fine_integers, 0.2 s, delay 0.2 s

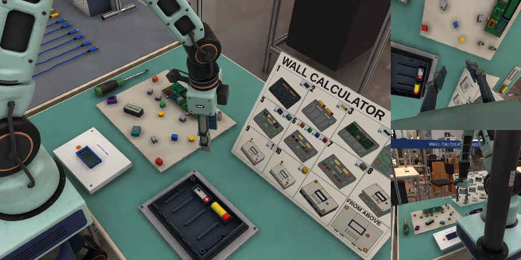R 452 -57 99, 11 -1 -99, 81 58 8, 61. Base. Camera 14 -519 790, 44 52 -73, 76 -65 0
45238,-5672,9911,14012,27021,647,6079,0,0,0

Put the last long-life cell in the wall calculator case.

49159,-945,9907,17947,24627,927,6079,-17,-19,1
